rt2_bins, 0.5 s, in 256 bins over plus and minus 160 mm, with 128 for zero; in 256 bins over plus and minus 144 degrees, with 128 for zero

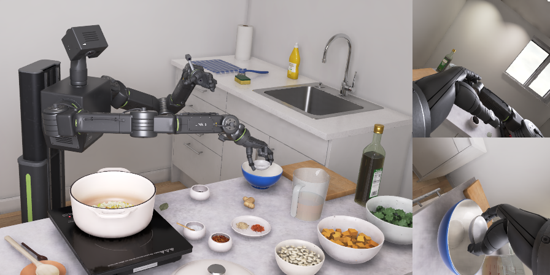R 772 -30 81, 39 -24 -89, 71 70 12, 54, tips 13 8 105, 20 74 105, 6 75 104, -9 36 47, -18 35 43. L 493 103 318, -14 -99 -9, -97 15 -17, 81, tips 13 10 103, 18 -89 104, 3 -89 105, -11 -90 102, -24 -88 86. Camera 948 -1883 881, -19 91 -36, 97 23 7

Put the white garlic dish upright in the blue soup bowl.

0 130 129 97 128 128 128 134 128 127 128 128 129 128 128 129 128 128 128 128 128 128 128 128 128 128 128 128 128 0 128 128 128 128 128 128 128 128 128 128 128 128 128 128 128
